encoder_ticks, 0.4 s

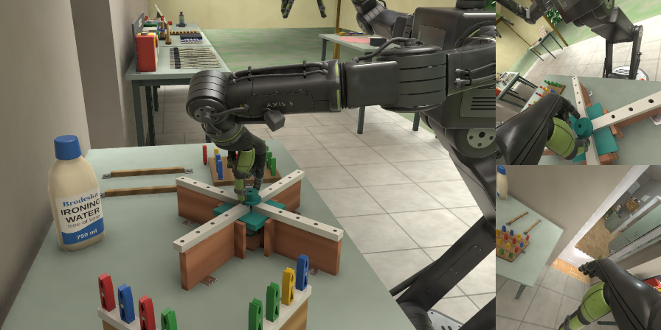R joints 98 81 -44 115 -87 107 -148, 353 -383 383, 0 0 -100, 100 0 0, 96, tips 15 -12 123, 21 106 124, 4 106 125, -13 107 122, -28 104 102. L joints 92 44 -101 53 131 -95 -108, 514 316 111, 0 1 -100, 45 89 1, 24, tips 14 -20 124, 15 -75 125, 6 -44 73, -10 -41 64, -21 -39 59. Torso joints 430. Base. Camera 506 1062 464, 1 -93 -38, -100 -1 0
3162,2968,1543,3351,1059,3268,369,96,15,-12,123,21,106,124,4,106,125,-13,107,122,-28,104,102,3091,2551,900,2656,3542,968,814,24,14,-20,124,15,-75,125,6,-44,73,-10,-41,64,-21,-39,59,430,0,0,2048

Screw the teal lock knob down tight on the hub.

3164,2963,1543,3347,1058,3272,368,96,15,-12,123,21,106,124,4,106,125,-13,107,122,-28,104,102,3148,2755,851,2973,3484,1373,1360,24,14,-19,124,15,-75,125,6,-44,75,-10,-40,66,-21,-40,59,428,0,0,2048
